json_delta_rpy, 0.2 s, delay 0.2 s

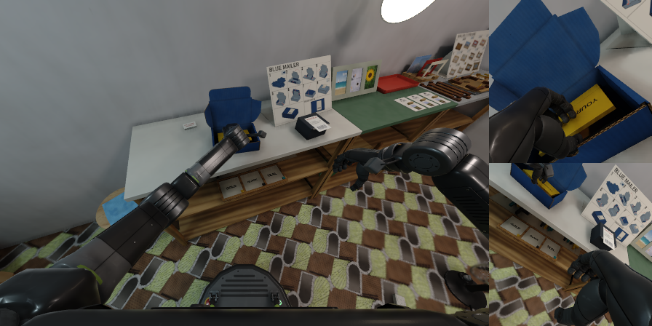R 381 -321 972, -7 -2 -100, 96 26 -7, 60, tips 15 9 125, 21 84 125, 4 84 125, -13 85 121, -28 87 109. L 678 41 866, 31 7 -95, -93 -17 -32, 27, tips 15 -26 124, 22 -67 125, 4 -68 124, -13 -65 122, -28 -65 110. Base. Head 0 48. Camera 84 -3 1394, 65 0 -76, 0 -100 0

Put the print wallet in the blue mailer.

{"right": {"position": {"x": 0.3, "y": 0.1, "z": -0.1}, "grip": 0.62}, "left": {"position": {"x": -7.2, "y": -1.2, "z": -2.8}, "rotation": {"roll": -0.7, "pitch": 3.4, "yaw": 0.0}, "grip": 0.48, "thumb": {"thumb_x": 0.0, "thumb_y": 4.8, "thumb_z": -0.1}, "middle": {"middle_x": 0.0, "middle_y": -3.4, "middle_z": 0.1}, "ring": {"ring_x": 0.0, "ring_y": -1.9, "ring_z": 0.0}, "little": {"little_x": 0.0, "little_y": -3.0, "little_z": -0.5}}}
